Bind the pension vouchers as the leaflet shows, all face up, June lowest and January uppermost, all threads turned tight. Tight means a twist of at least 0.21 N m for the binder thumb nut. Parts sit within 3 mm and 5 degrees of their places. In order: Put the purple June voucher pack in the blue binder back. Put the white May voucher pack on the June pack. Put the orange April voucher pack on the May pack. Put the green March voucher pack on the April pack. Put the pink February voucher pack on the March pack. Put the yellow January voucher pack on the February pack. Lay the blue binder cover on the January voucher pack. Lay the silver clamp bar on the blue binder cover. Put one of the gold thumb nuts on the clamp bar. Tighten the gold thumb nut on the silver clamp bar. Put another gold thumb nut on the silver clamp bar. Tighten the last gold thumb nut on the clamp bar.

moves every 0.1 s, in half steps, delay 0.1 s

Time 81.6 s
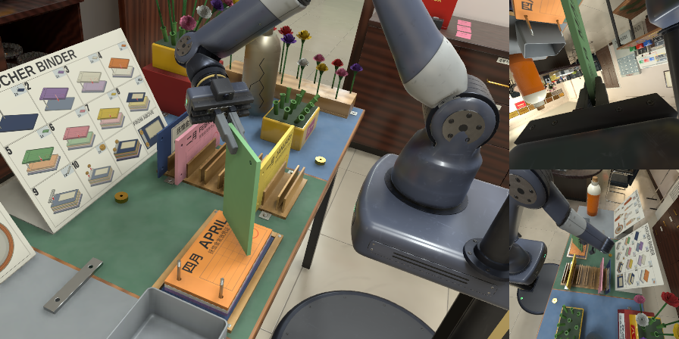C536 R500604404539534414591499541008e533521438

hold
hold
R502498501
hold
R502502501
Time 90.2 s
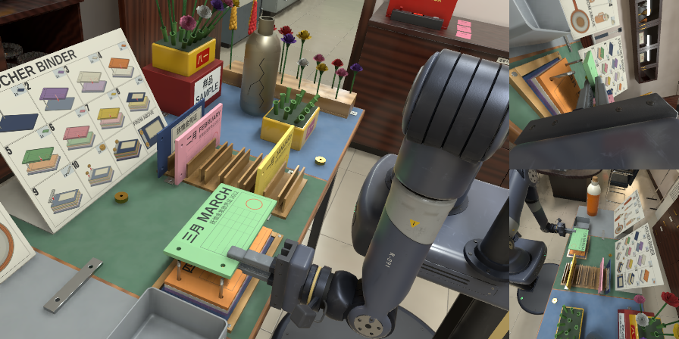C536 R500636374408504539496400502008e554549349

R500508500501498498500
R502508501
R502508501500500500500
R502508501
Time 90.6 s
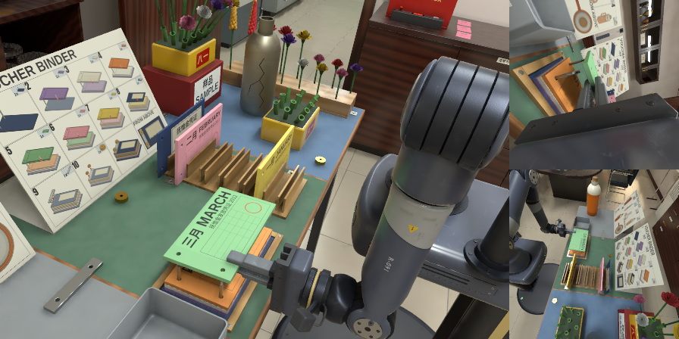C536 R501638374408505538495400502008e554551348

R499506502
R497504501
R499502502
R502502501
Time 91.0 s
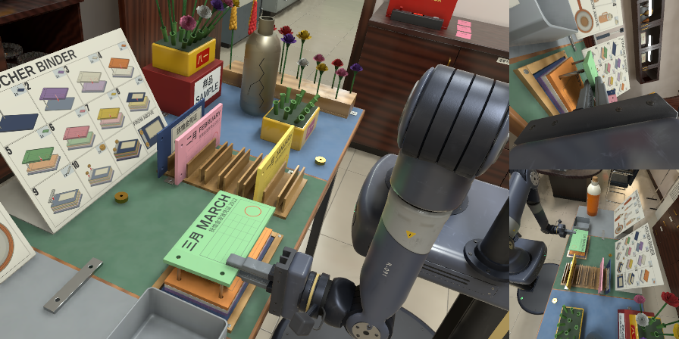C536 R500640374408505539495400502008e553552348

hold
R504500501
R503500503
R500500504
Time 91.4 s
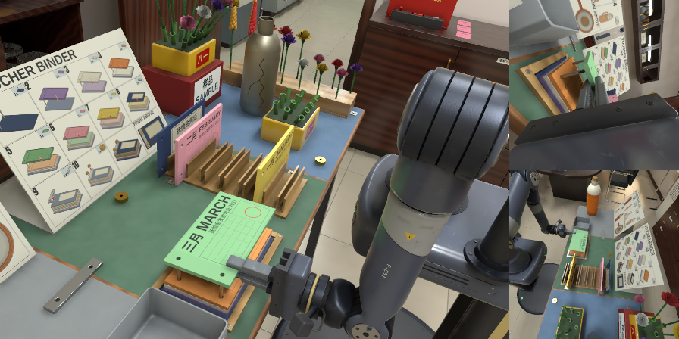C536 R501640374408505539495400502008e553552348

R499502504
R497502501
R498502499
R501504498
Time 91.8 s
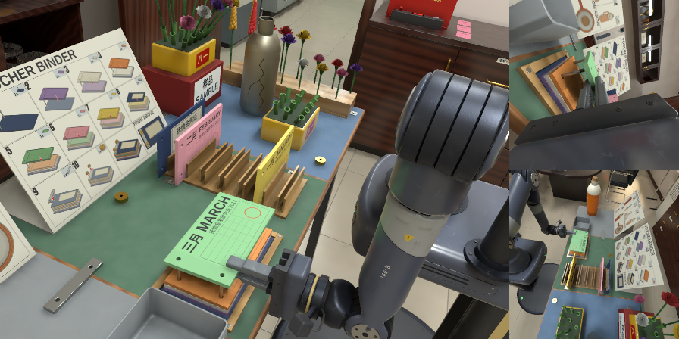C536 R500641374408505539496400502008e553553348

R502504501
R504502501
R503502503
R500504504
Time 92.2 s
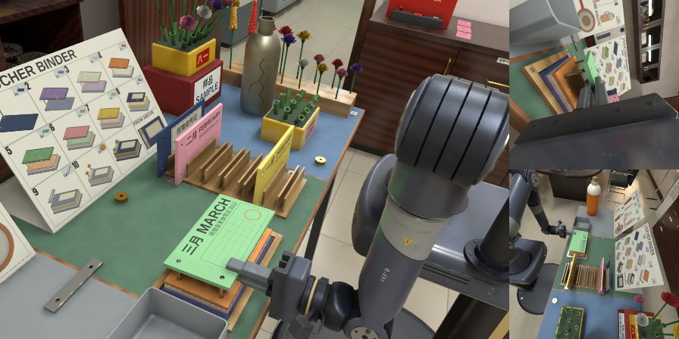C536 R501642374408505538495400502008e553554347

hold
R499502502
R500506500
R500508500
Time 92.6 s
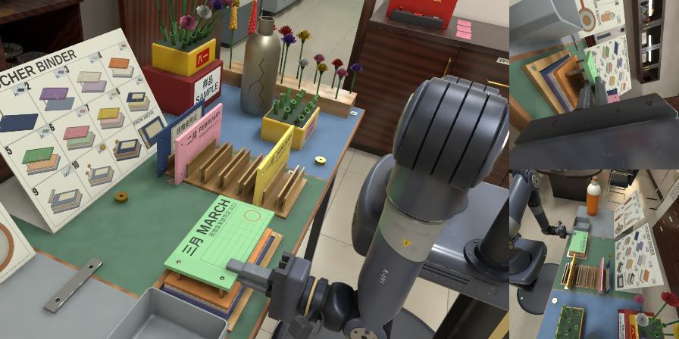C536 R500643374408505539495400502008e553555347

R502508501
R501508503
R501510503
R499510502
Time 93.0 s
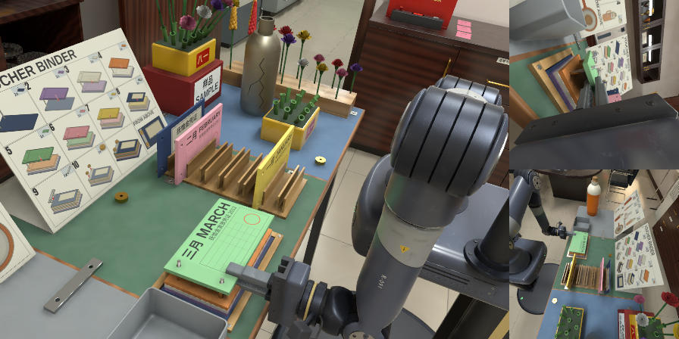C536 R500645374408505539495400502008e552558346

R500508500
R502508501
R501510503
R499510502
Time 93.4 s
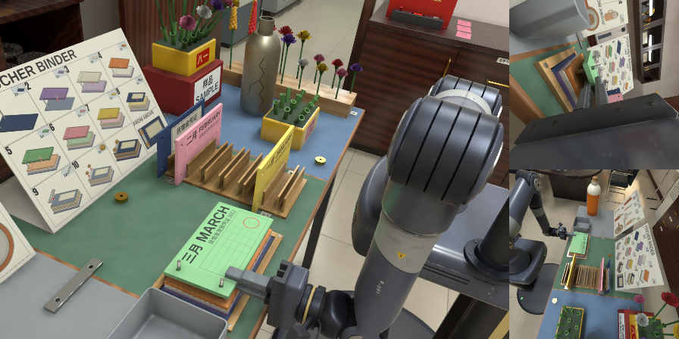C536 R501647374408505539495400502008e552560346

hold
hold
hold
R501500503500500500510
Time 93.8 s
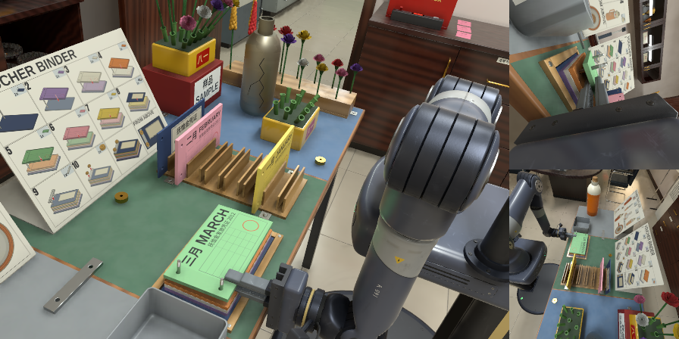C536 R500649374408505538495400502008e552561346

R501500503500500500506
hold
hold
R507500505
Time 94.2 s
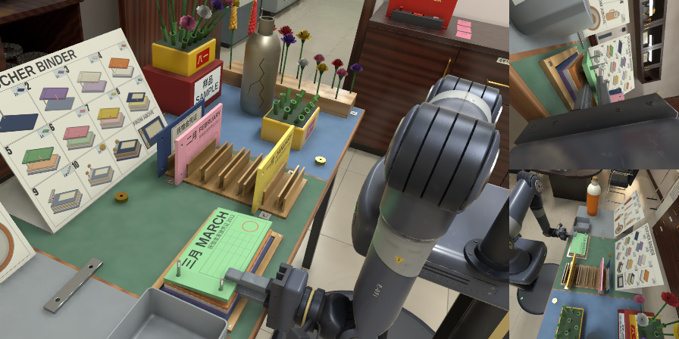C536 R500649374408505538496400502013e552561346

R529498514
R549492522497502501500
R555474529491510505500
R549454535483520510500
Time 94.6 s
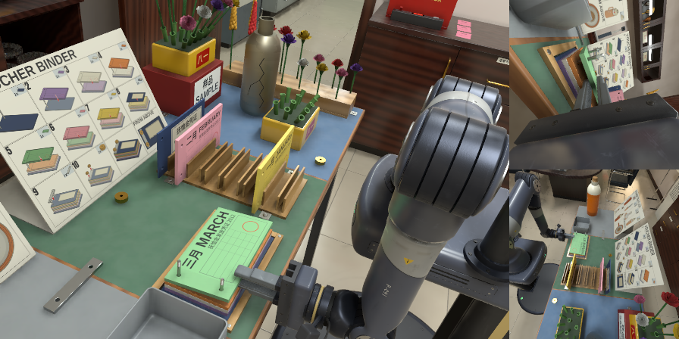C536 R508647377408505539496400504014e558560343

R528444544472534515500
R506446550464544520500
R493454555463550522500
R489462558463552522503
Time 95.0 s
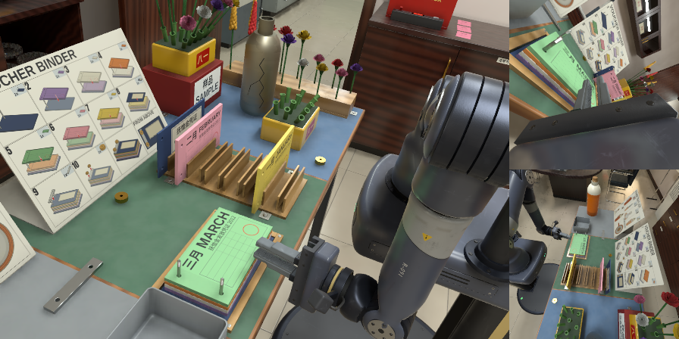C536 R512636387422505562513404525014e556547349

R486472561464550520500
R481478563466552521500
R474484565466552521500
R467486566467552523504
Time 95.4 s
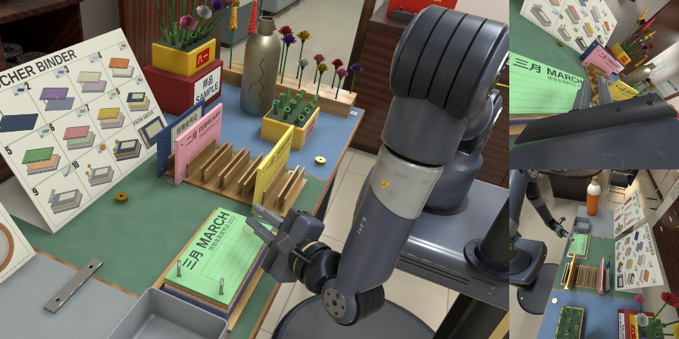C536 R508630400450515585540417539017e546537363

R462486569467550523500
R456486571467550523500
R455486570469550524500
R453486569468550526505
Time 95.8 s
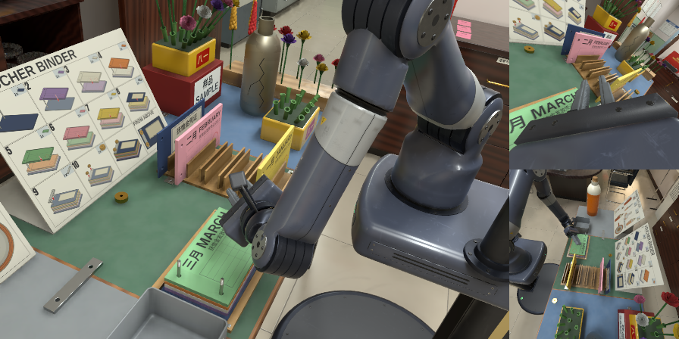C536 R499627415481532593569437536021e536529381

R455486564466548525500
R456484560465548527500
R459486553465546527500
R461486549464546526504
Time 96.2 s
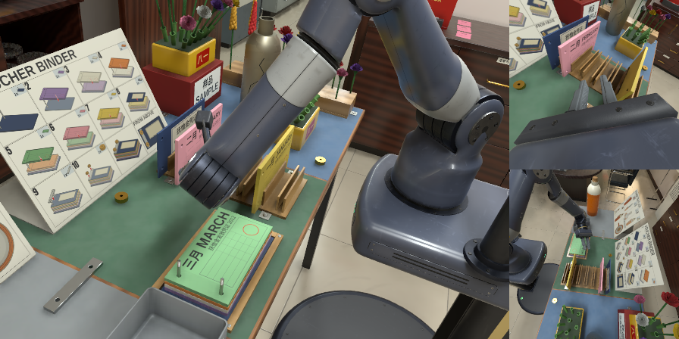C536 R489624429507554584590461518026e532524399

R462486545464546526500
R465486544465544527500
R462486545465544529500
R464488548465544529500
